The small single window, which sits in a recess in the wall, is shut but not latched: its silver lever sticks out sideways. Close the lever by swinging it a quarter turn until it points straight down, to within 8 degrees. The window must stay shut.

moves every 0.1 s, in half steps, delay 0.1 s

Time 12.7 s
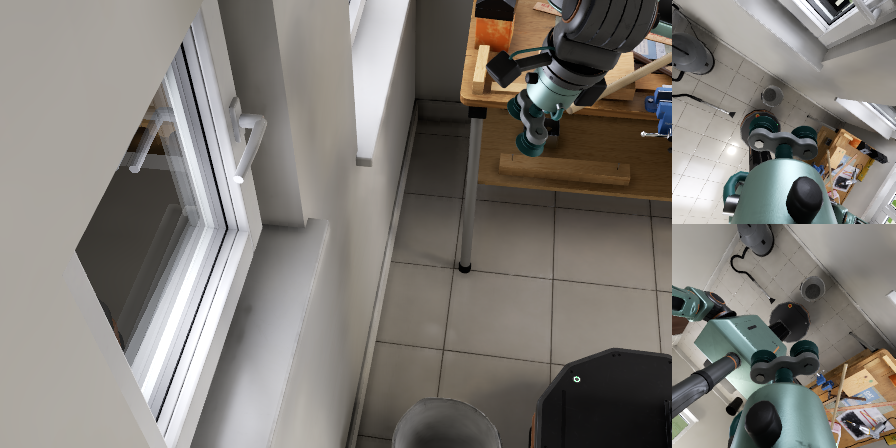C549 R591659527502596471425520562040e635652590 L544660423473594520491476597040e616645441

hold
L487504504498508504500
L468510510493520511500e487504472
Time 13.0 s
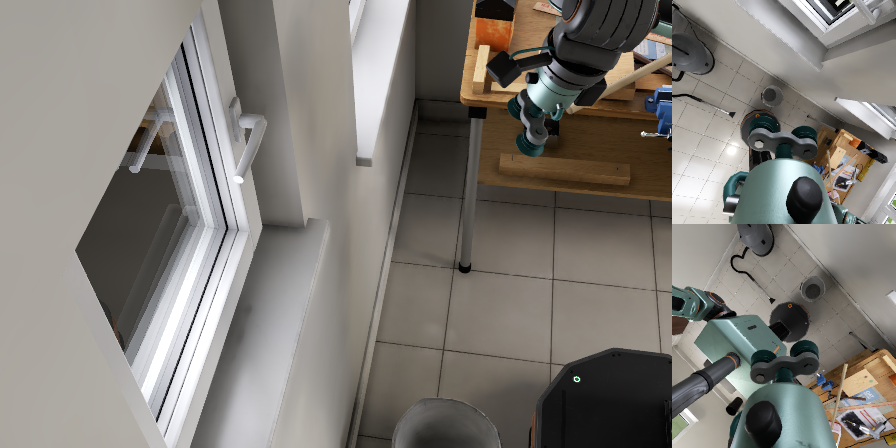C549 R591659527502596471424520562040e634652590 L544660423473594520491477597040e616645441

L454518516488530515500e492504440
L449518518486534516500e496504421
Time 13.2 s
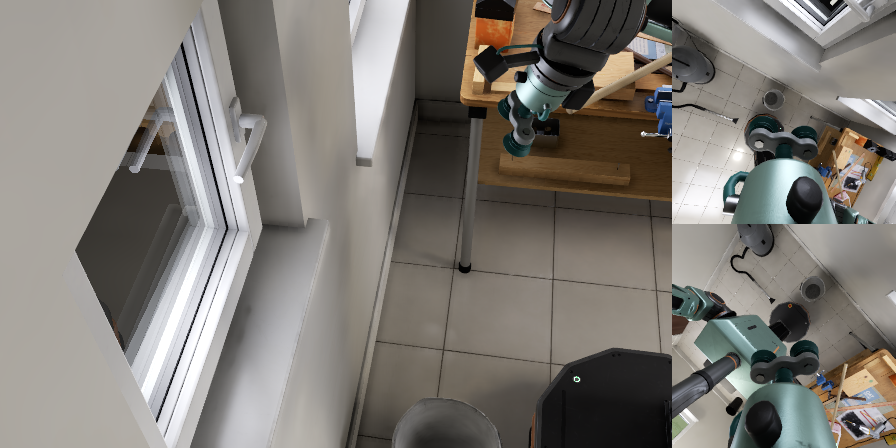C549 R591659527502596471424520562040e634652590 L540661425470593520501480598040e614645438

L449514518486536518500e494508423
L443514521483540522500e489512432
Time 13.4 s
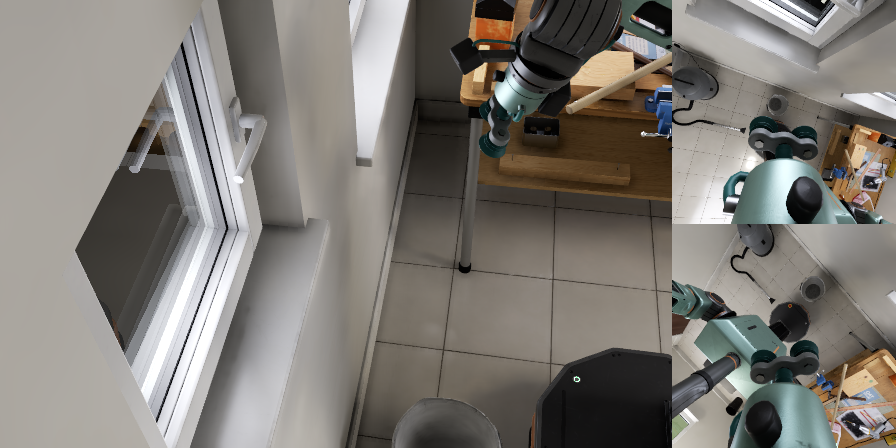C549 R591659527502596471424520562040e634652590 L534663427468593519515485598040e614646431

L428518529476548527500e483516443
L415522535472554531500
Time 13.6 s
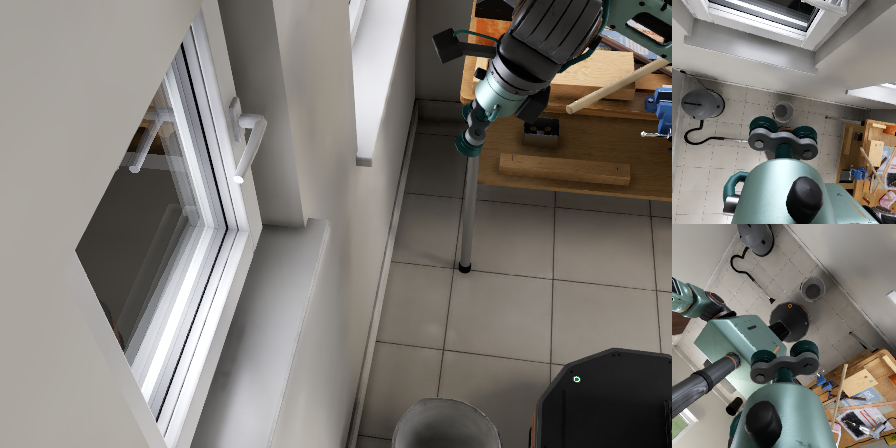C549 R591659527502596472424520562040e635652590 L528665429463591518530493595040e612647424

L409522537470556532500
L407524536468556530500
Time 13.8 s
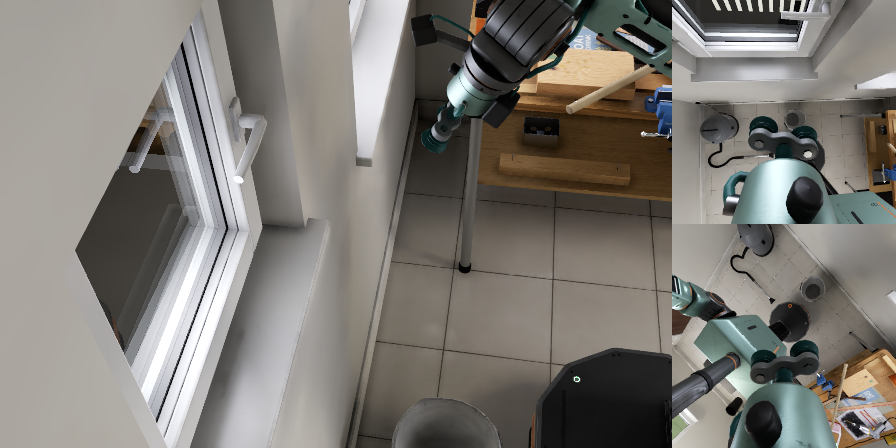C549 R591659527502596472424520562040e635652590 L519668433457589517549507587040e610649420

L409526535464556530500
L411526533462554529500
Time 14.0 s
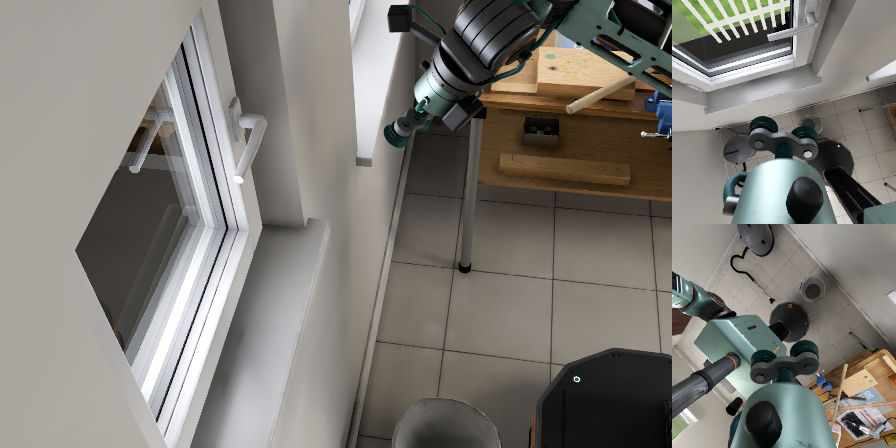C549 R591659527502596471424520562040e635652590 L509670436451586516564523574040e605651419

L413528533462554529500
L413530533460552529500
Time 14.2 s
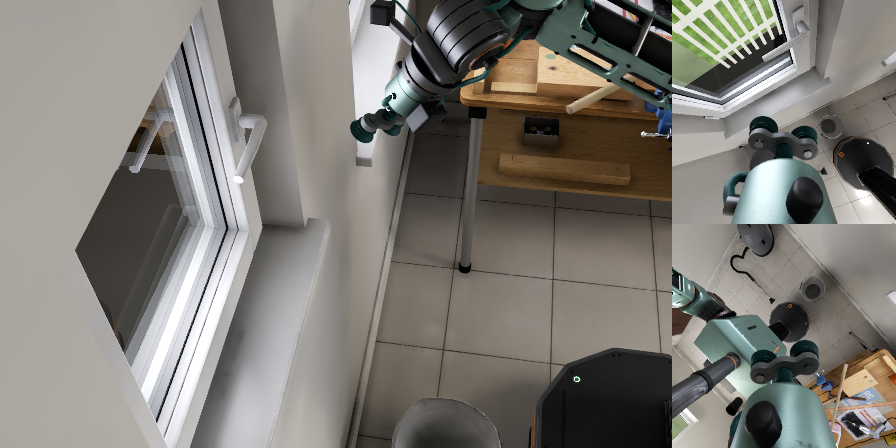C549 R591659527502596472424520562040e635652590 L500673440445583514573539556040e601652420

L411532533456550529500
L412534529456548527500
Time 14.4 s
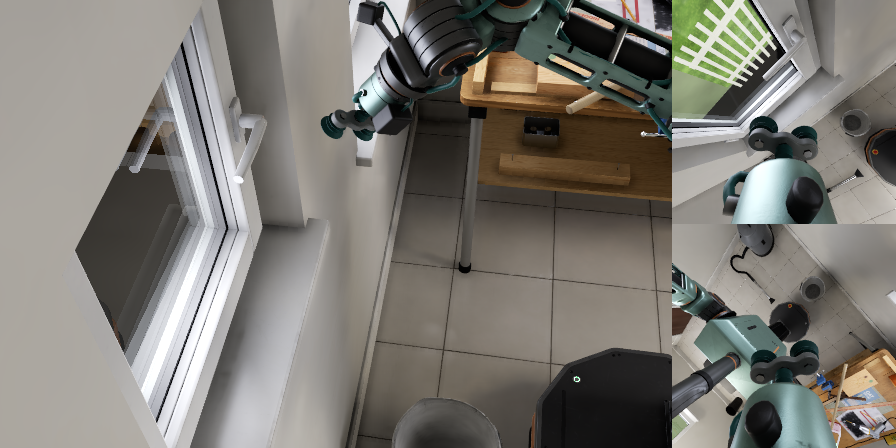C549 R591659527502596472424520562040e635652590 L491676443440579513577553535040e597654422

L416536527456546525500
L426534523459540521500
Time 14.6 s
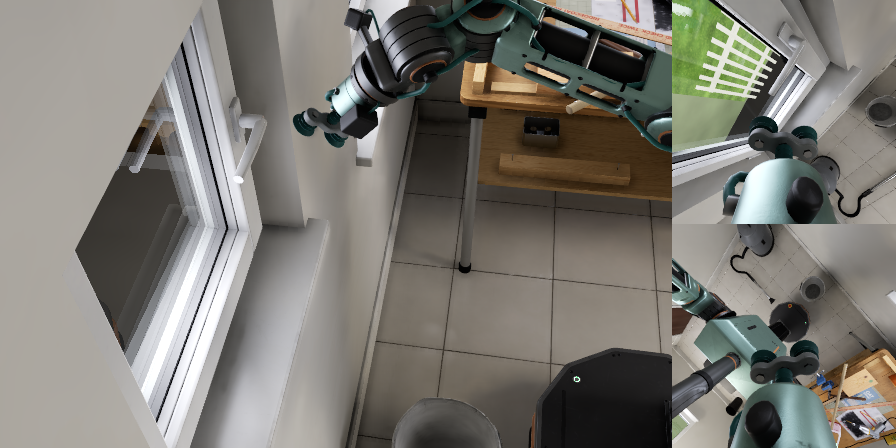C549 R591659527502596472424520562040e635652590 L482680446435575512576564512040e592656425

L446528515467530518500
L469518508480518512500
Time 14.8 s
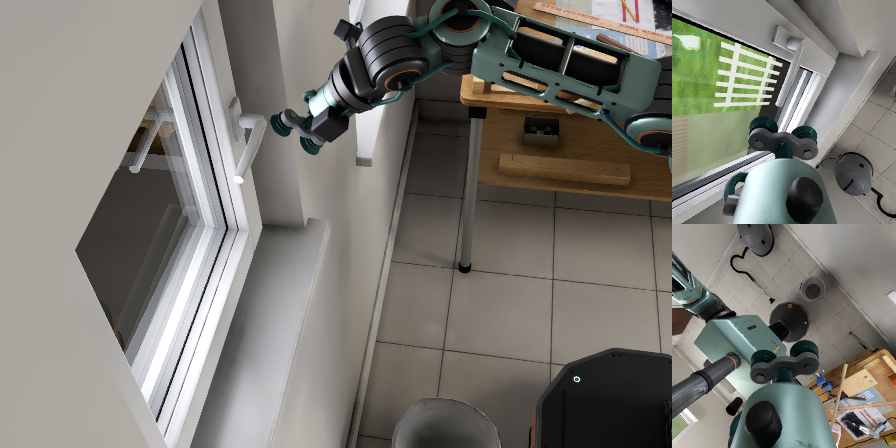C549 R591659527502596472424520562040e635652590 L474683449432572510572569493040e587659428

L490510503491508505500
hold
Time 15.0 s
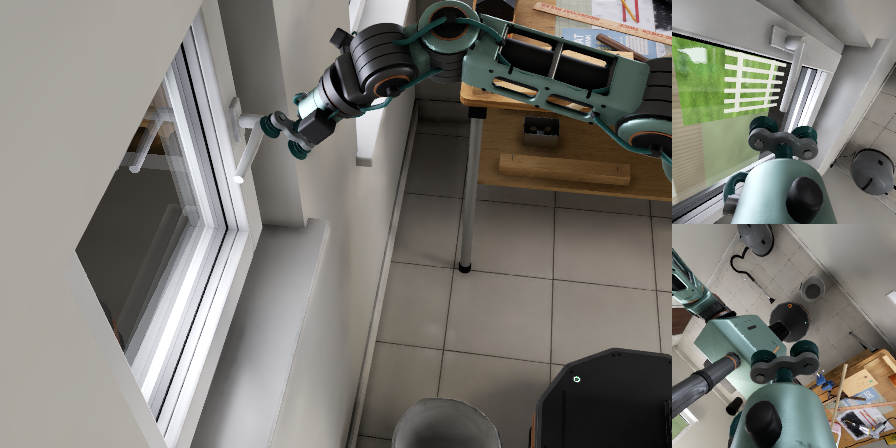C549 R591659527502596471424520562040e635652590 L471685449430570510569571485040e585660429

L502500500
hold
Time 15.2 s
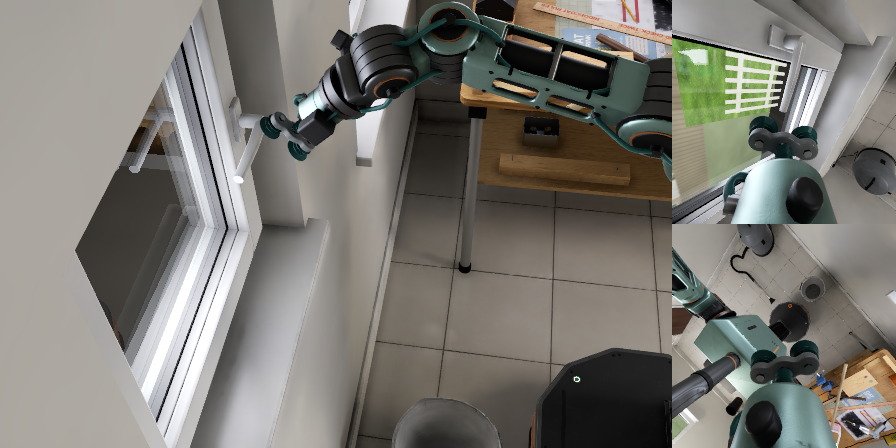C549 R591659527502596472424520562040e635652590 L472685449429570510568571484040e585660429

L492506503
L477522507
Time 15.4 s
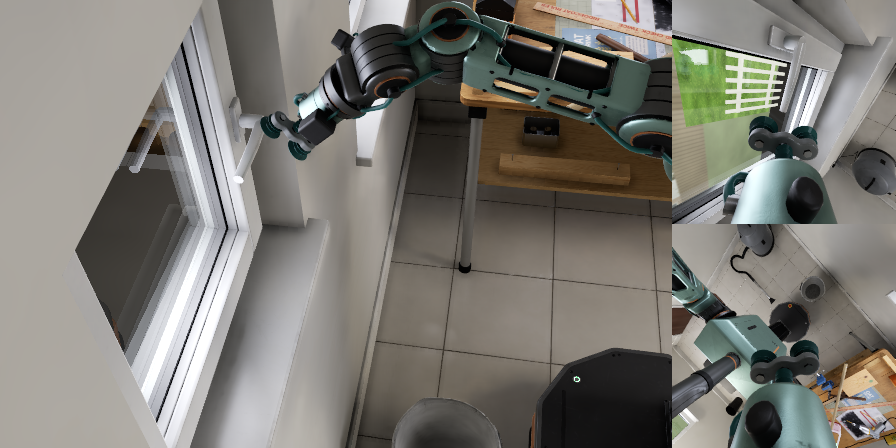C549 R591659527502596472424520562040e635652590 L472685449429570510568571484040e585660429

L464536512
L456544514
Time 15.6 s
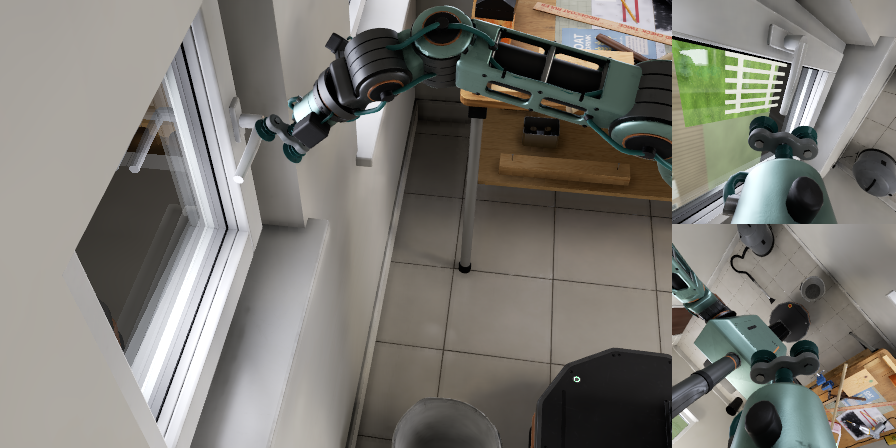C549 R591659527502596472424520562040e635652590 L469688450430570510569571485040e583662430

L454544514
L458540513
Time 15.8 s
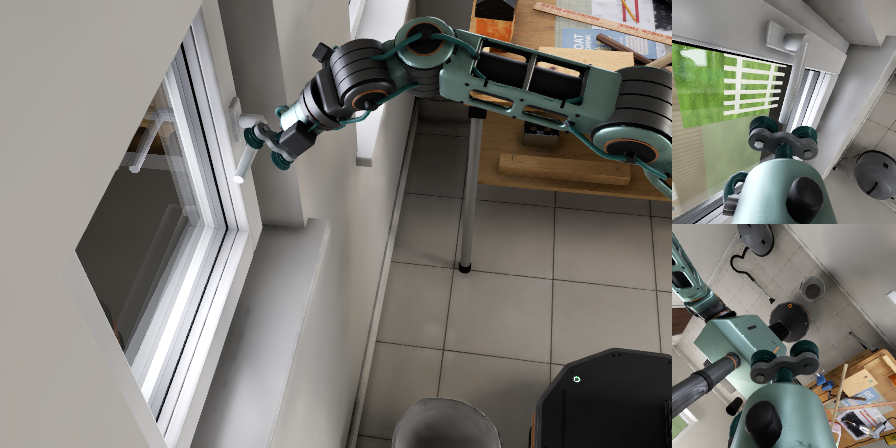C549 R591659527502596472424520562040e635652590 L464692452430570510569571484040e579665432

L464536510
L469530506
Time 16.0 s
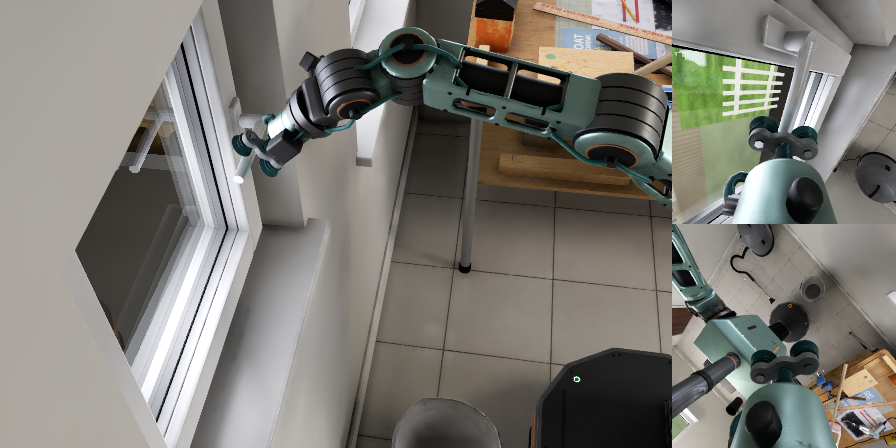C549 R591659527502596471424520562040e635652590 L459697453430570510569571484040e575669434

L473528503502500500500
L475528503506500501500
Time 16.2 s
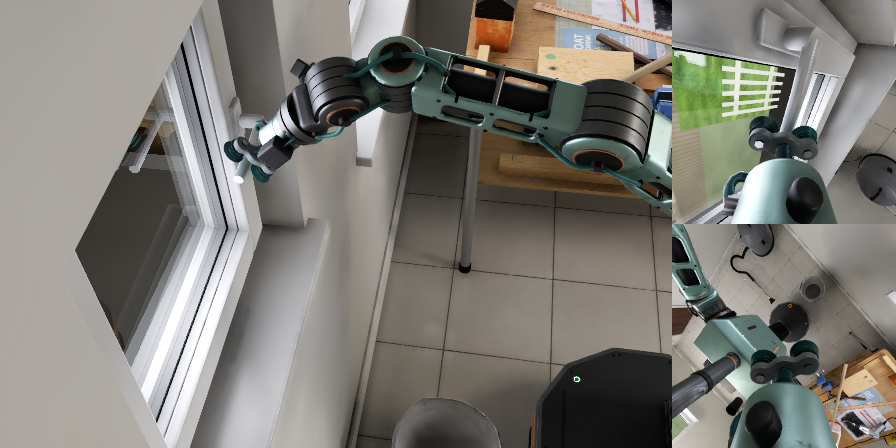C549 R591659527502596471424520562040e635652590 L456700454430570510569571485040e572672436

L479528503508500499500
L485532506508500499500
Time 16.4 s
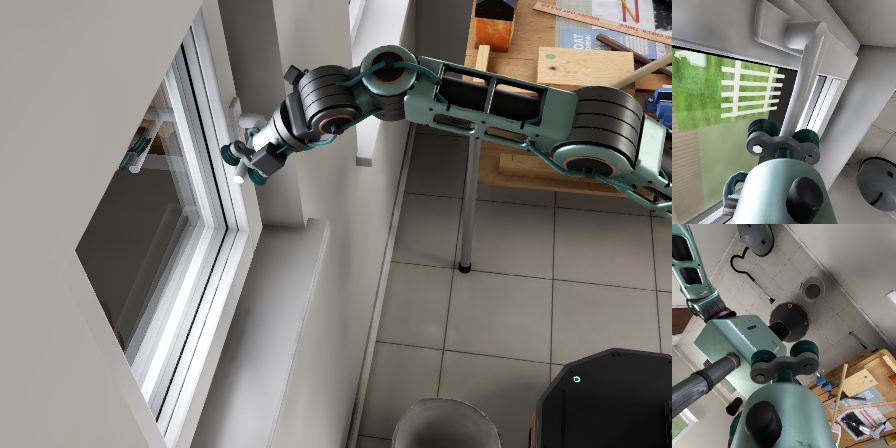C549 R591659527502596471424520562040e635652590 L454702454429570512569571486040e569675436

L487542508512500498500
L487556510517500494500
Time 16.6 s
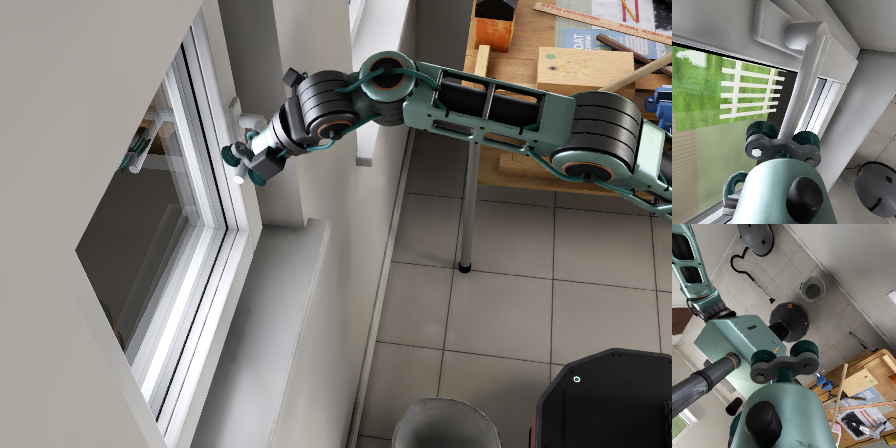C549 R593659527502596472424520562040e635652590 L454704454429569514568572489040e568676436

L484564514523500493500
L485572524529502494500
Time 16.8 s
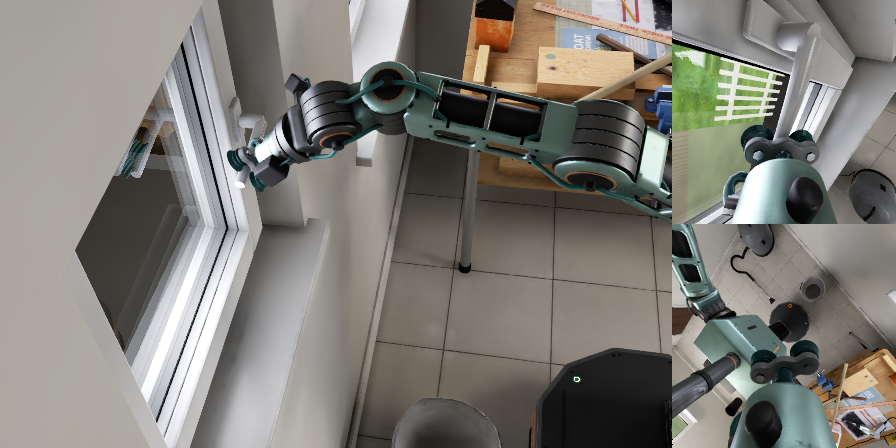C549 R593659527502596471424520562040e635652590 L455707455430569518570572494040e568678433

L485572534531502492500
L488568545531502492500
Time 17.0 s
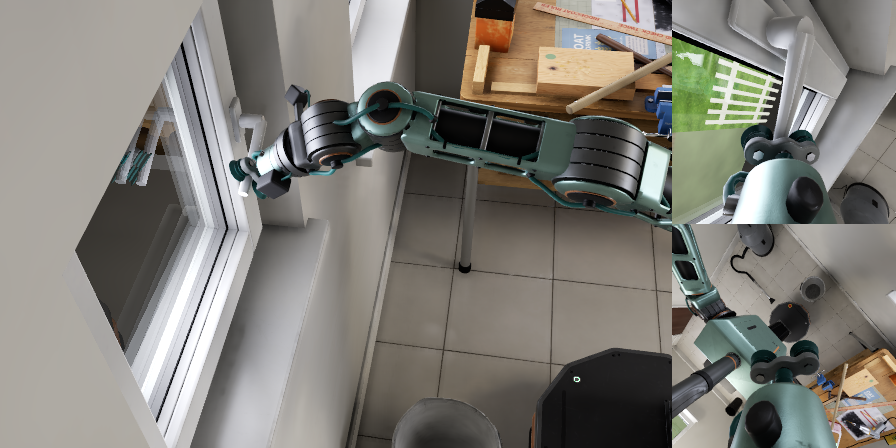C549 R593659526502596472424520562040e635652590 L455713457431568526571571502040e567679428

L489562555531502492500
L492556565531502492500
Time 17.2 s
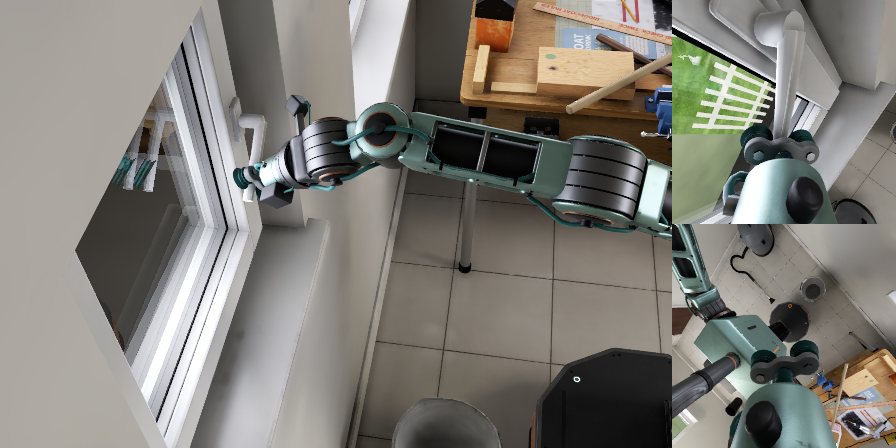C549 R593659526502596472424520562040e634652590 L456717459433566534572568510040e566681424

L493546572529502492500
L494538576527504493500
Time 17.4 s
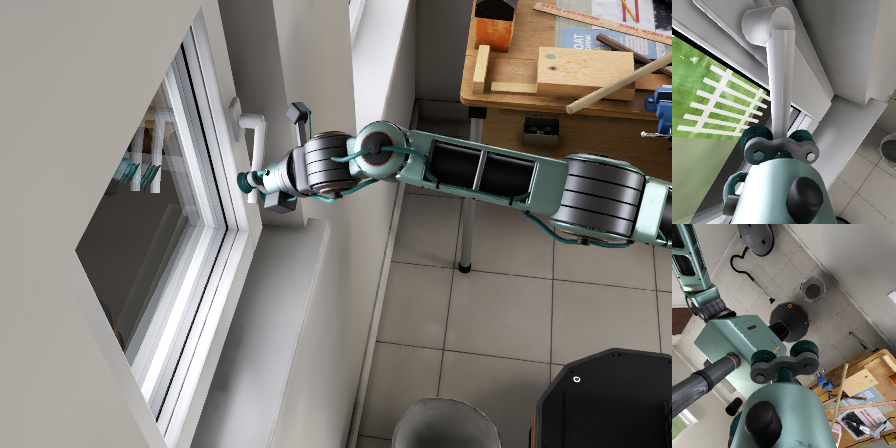C549 R593659525502596472424520562040e634652590 L456721463434563542574565520040e565684420

L494530578523504495500
L492520576516506498500
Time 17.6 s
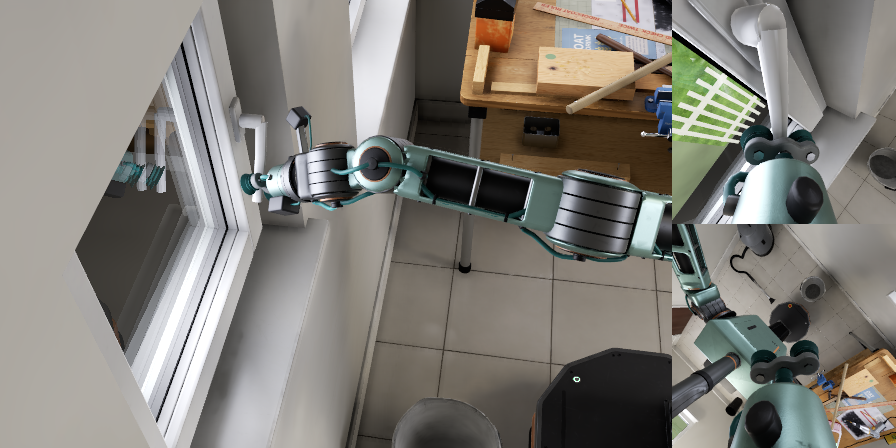C549 R592659524502596472424520562040e634652590 L457724466435559548575560527040e564687417

L491512571510506499500
L492506561506504499500
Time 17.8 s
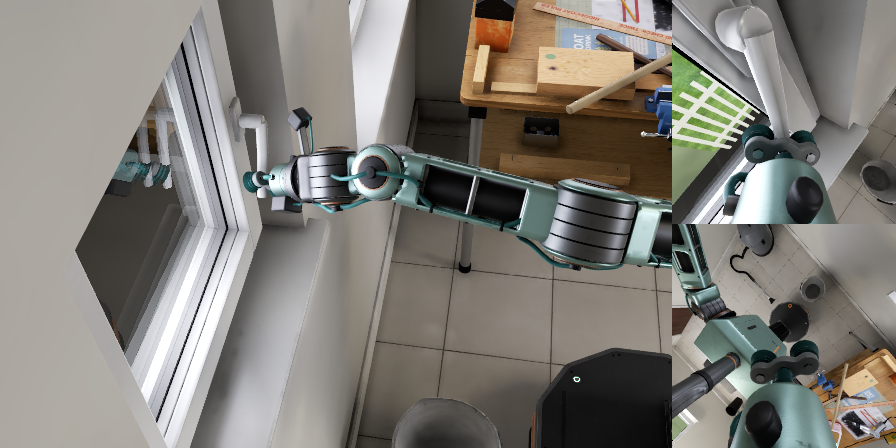C549 R592659525502596472424520563040e634652590 L457726470436556553576558530040e563689415

L495504552506504499500
L499502542506502499500
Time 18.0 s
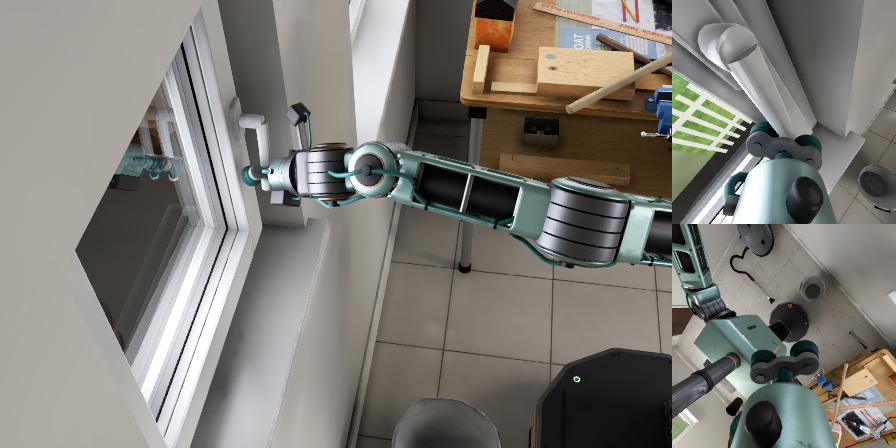C549 R592659526502596472425520563040e635652590 L457726475437555555576556531040e562690416

L500500534506502499500
L499498536508502499500
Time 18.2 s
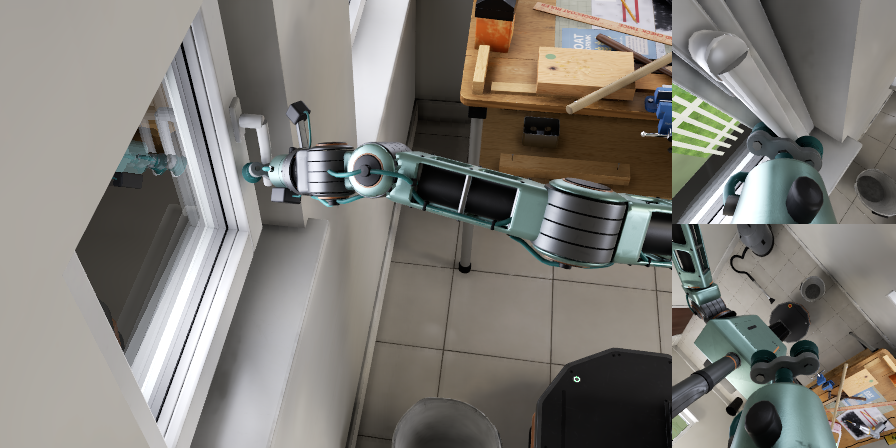C549 R592659526502596472425520562040e635652590 L457727476437554556577555533040e562691416

L501498540508502497500
L501498542506502499500
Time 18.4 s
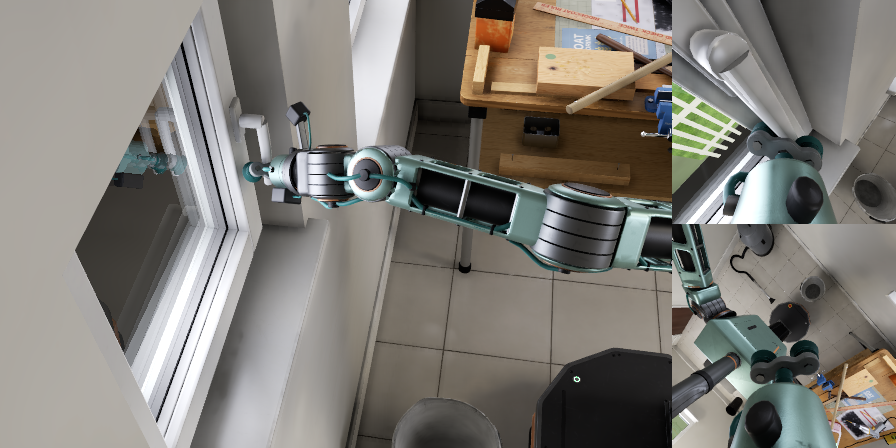C549 R591659525502596472424520562040e635652590 L457727477438552558577553535040e562692415

L501496538504502499500
L500496534
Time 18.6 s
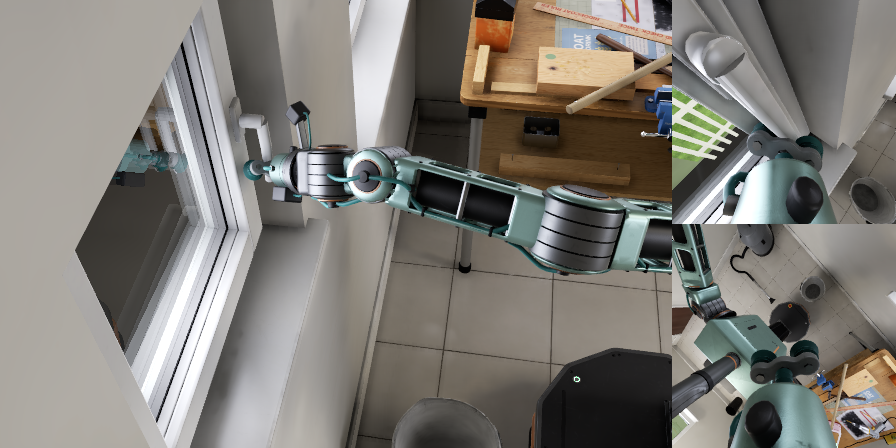C549 R591659525502596472424520562040e634652590 L457727478438551560577552536040e561693415

hold
L500496532
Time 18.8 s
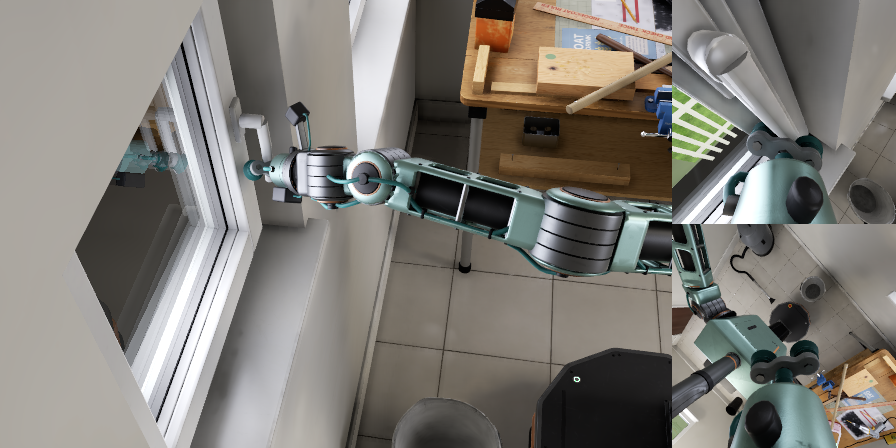C549 R591659525502596472424520562040e634652590 L457727478438551560578551536040e561693415

hold
L501496522
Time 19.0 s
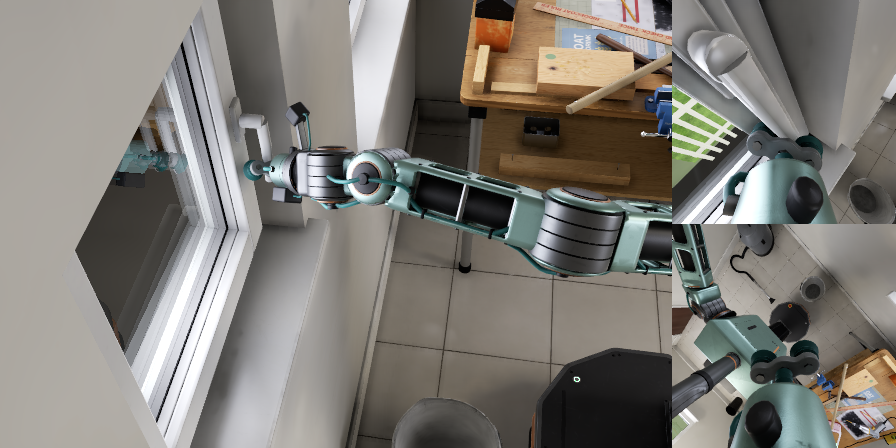C549 R591659525502596472424520562040e634652590 L457727478438551560578551536040e561693415

L506494503
L515492480494500501500
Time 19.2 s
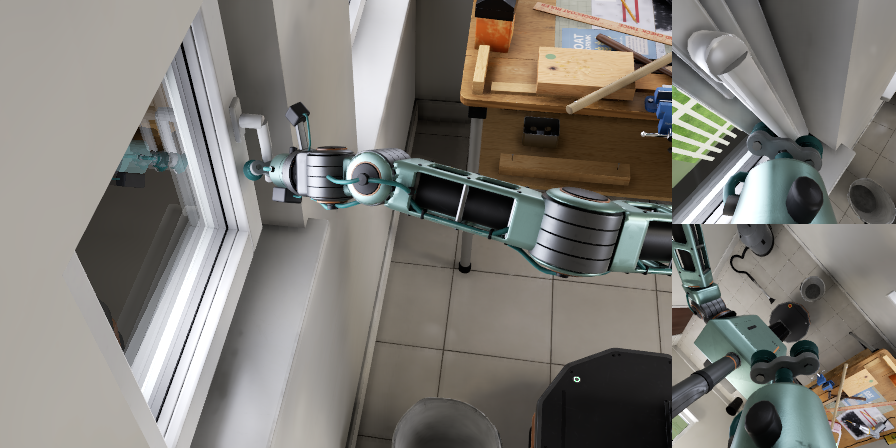C549 R591659526502596472425520562040e635652590 L457727478439551561578551536040e561693415

L526488455483498504500
L540482439475500505500
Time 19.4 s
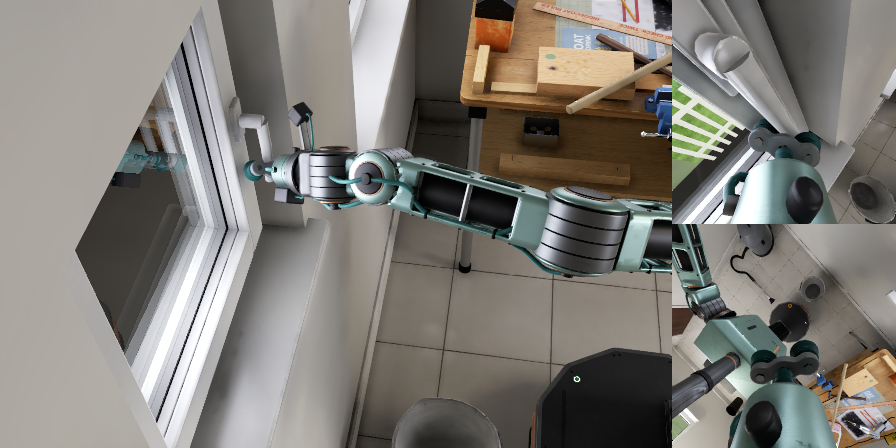C549 R591659528502596471425520563040e635652590 L459726476439552559578553534040e563692412

L555474431469500506500
L567470436467498506500
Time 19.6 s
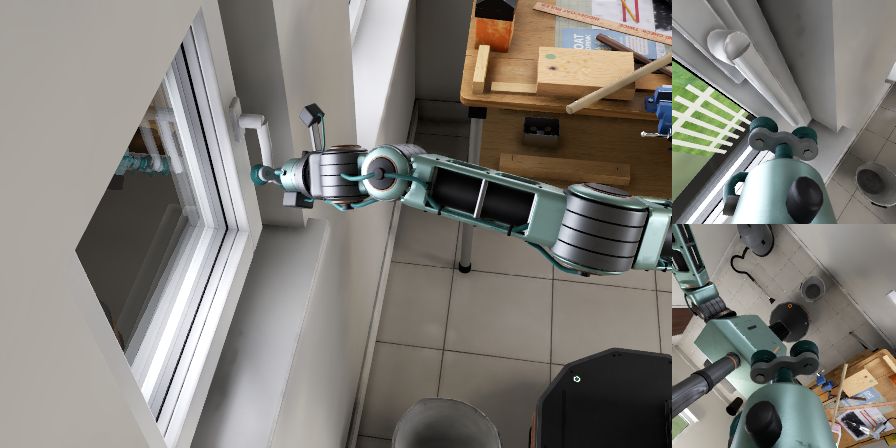C549 R591659528502596471425520562040e635652590 L464724469437556554576558529040e567688408

L573466449465500506500
L575462463467500504500
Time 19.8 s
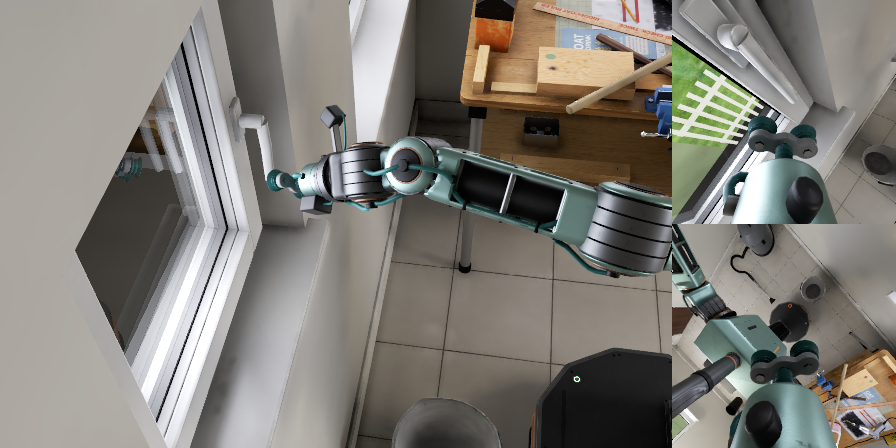C549 R591659526502596472424520562040e634652590 L471721462435560546575563522040e573681404

L574460473469500504500
L565464478473500503500
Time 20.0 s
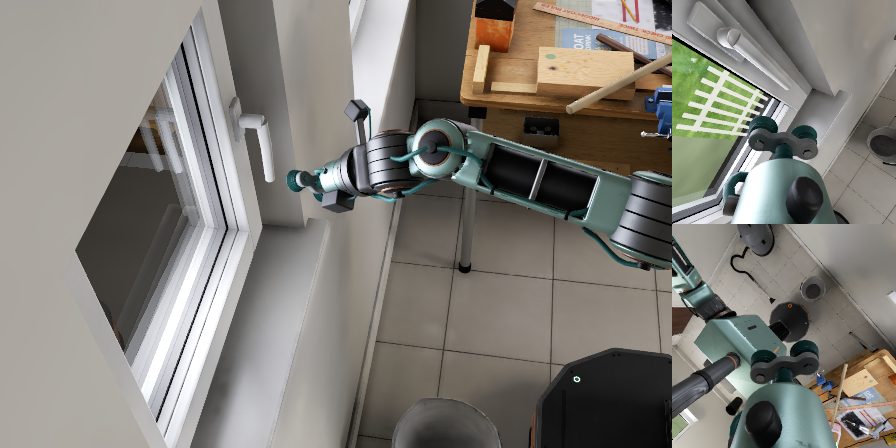C549 R591659527502596472424520562040e634652590 L479716458434564539573566515040e580675401

L550472484482500502500
L532482488488500500500
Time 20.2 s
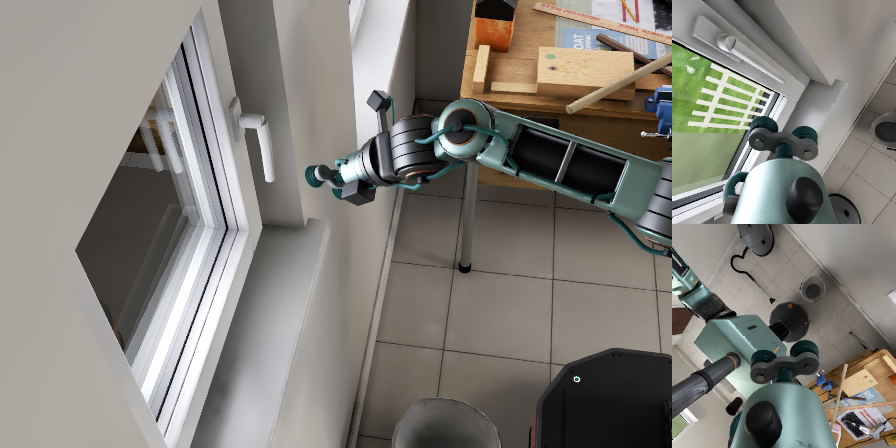C549 R591659527502596471424520562040e634652590 L485713456433566534572568509040e586670400

hold
L502498500
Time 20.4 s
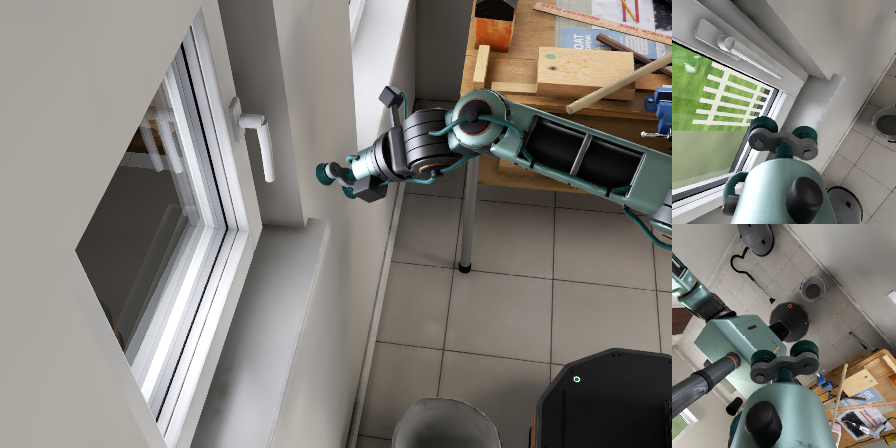C549 R591659527502596472424520562040e634652590 L488711455433567531572569507040e589667399

hold
hold
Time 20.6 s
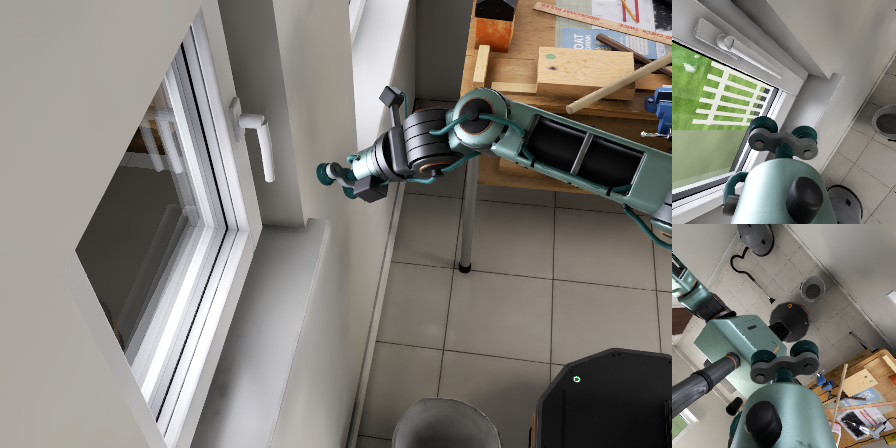C549 R591659527502596472424520562040e634652590 L488711455433567531572569506040e590667400

hold
hold
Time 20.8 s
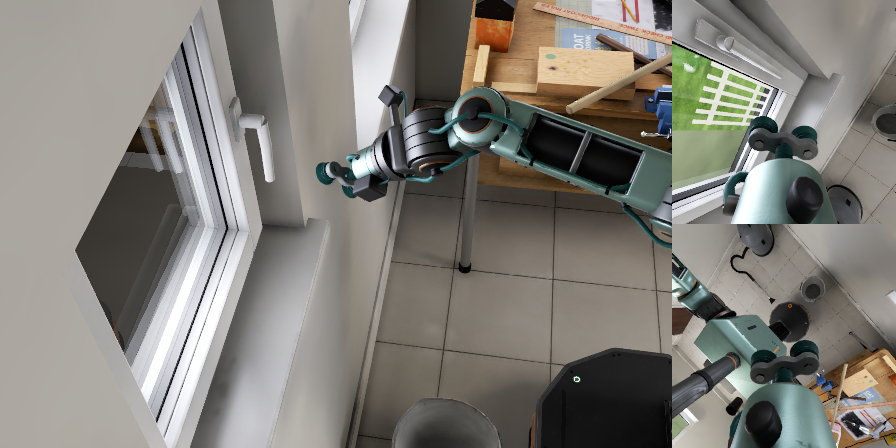C549 R591659527502596471424520562040e634652590 L488711455433568531572569506040e590667400

hold
hold
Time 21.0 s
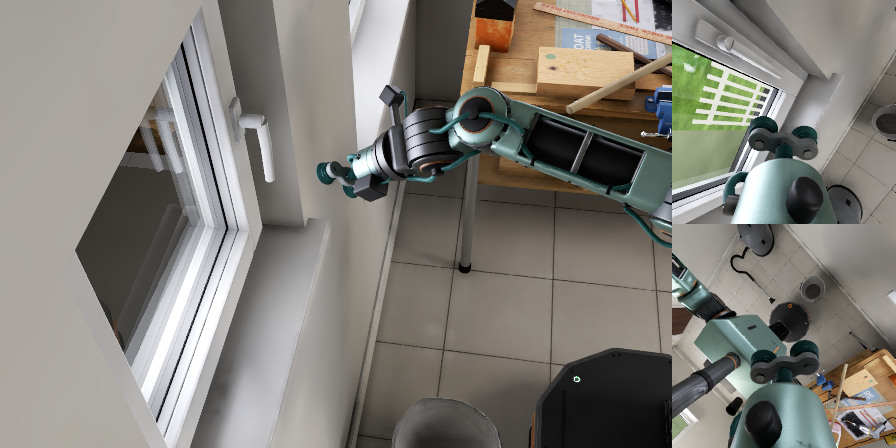C549 R591659527502596472424520562040e634652590 L488711455433568531572569506040e590667400

L500500502
hold
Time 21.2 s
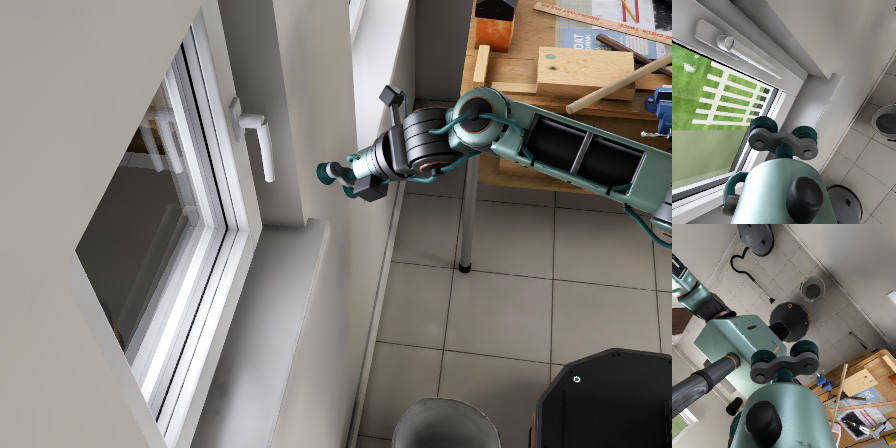C549 R591659527502596472424520562040e635652590 L488711455433568531572569506040e590667400

hold
hold
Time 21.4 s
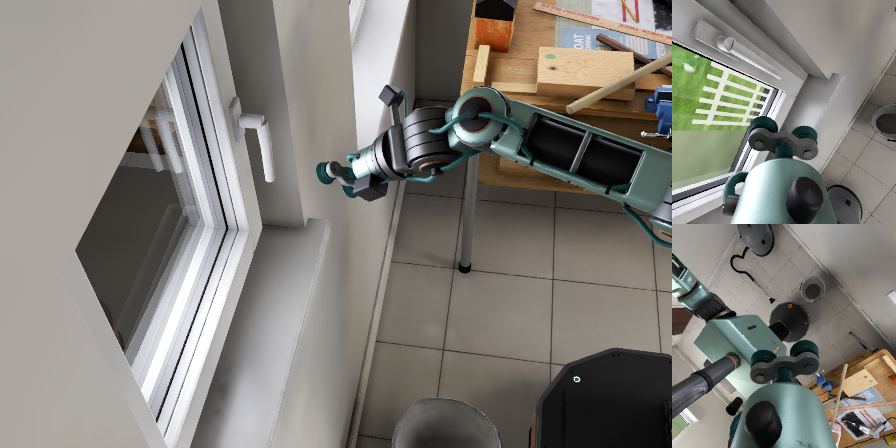C549 R591659527502596471424520562040e635652590 L488711455433568531572569506040e590667400

hold
hold
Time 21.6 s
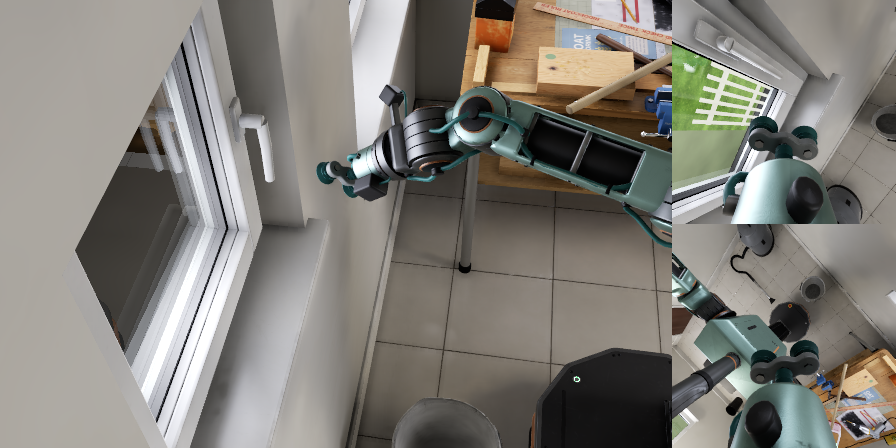C549 R591659527502596471424520562040e634652590 L488711455433568531572569506040e590667400

hold
hold
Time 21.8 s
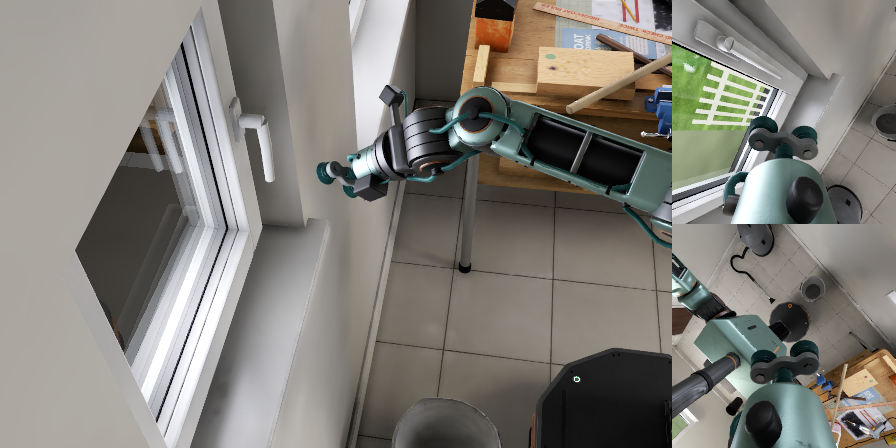C549 R591659527502596472424520562040e635652590 L488711455433568531572569506040e590667400

hold
hold
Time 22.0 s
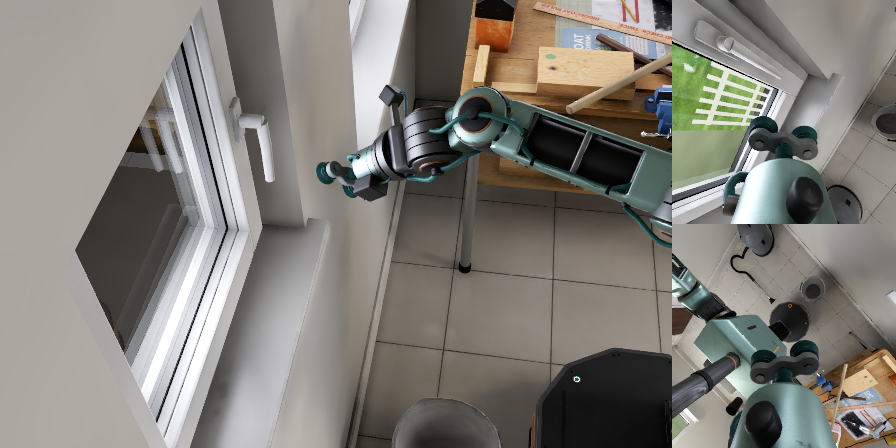C549 R591659527502596471424520562040e634652590 L488711455433568531572569506040e590667400

done
